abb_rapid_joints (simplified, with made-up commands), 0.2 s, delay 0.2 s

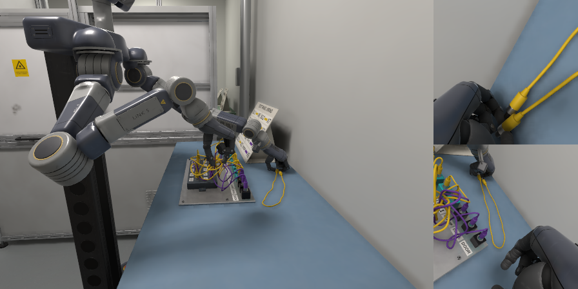R joints 87 53 -77 116 64 -78 -7, 420 -289 175, 0 0 -100, 91 43 0, 12, tips 15 27 124, 15 66 125, 6 44 74, -10 40 66, -21 39 60. L joints -8 58 -50 26 15 -43 19, 704 43 -4, 8 24 -97, -95 31 0, 2, tips 18 -34 105, 18 -59 106, 6 -43 71, -10 -40 62, -21 -39 56. Torso joints 669. Base. Camera 384 -953 405, 5 96 -26, 100 -5 -1
T_ROB_R: MoveAbsJ [87.2,53.2,-77.1,116.3,64.0,-78.4,-6.8], v10, fine, tool0;
T_ROB_R: g_MoveTo 12.2;
T_ROB_R: Set_thumb [15.3,27.4,124.1];
T_ROB_R: Set_index [15.4,65.6,124.9];
T_ROB_R: Set_middle [5.9,43.7,74.3];
T_ROB_R: Set_ring [-9.8,40.3,66.2];
T_ROB_R: Set_little [-21.4,39.1,59.6];
T_ROB_L: MoveAbsJ [-7.6,57.6,-49.8,26.2,14.9,-43.2,19.3], v10, fine, tool0;
T_ROB_L: g_MoveTo 1.6;
T_ROB_L: Set_thumb [18.2,-34.4,105.0];
T_ROB_L: Set_index [18.5,-58.7,106.0];
T_ROB_L: Set_middle [6.3,-43.3,70.9];
T_ROB_L: Set_ring [-9.6,-40.2,62.2];
T_ROB_L: Set_little [-20.7,-39.4,56.5];
Set_torso [669.2];
Set_base [0.0,0.0,0.0];

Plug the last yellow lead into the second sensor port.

T_ROB_R: MoveAbsJ [87.1,53.2,-77.0,116.3,64.0,-78.4,-6.7], v10, fine, tool0;
T_ROB_R: Set_thumb [15.4,27.3,124.2];
T_ROB_R: Set_index [15.2,66.0,124.9];
T_ROB_R: Set_middle [6.3,43.6,74.1];
T_ROB_R: Set_ring [-9.9,40.4,66.6];
T_ROB_R: Set_little [-21.0,38.8,59.7];
T_ROB_L: MoveAbsJ [-7.1,57.5,-49.8,26.9,15.0,-43.9,19.0], v20, fine, tool0;
T_ROB_L: g_MoveTo 0.0;
T_ROB_L: Set_thumb [18.0,-40.1,102.9];
T_ROB_L: Set_index [19.4,-51.8,104.2];
T_ROB_L: Set_middle [6.3,-43.4,65.8];
T_ROB_L: Set_ring [-9.5,-40.7,57.9];
T_ROB_L: Set_little [-20.7,-39.7,53.6];
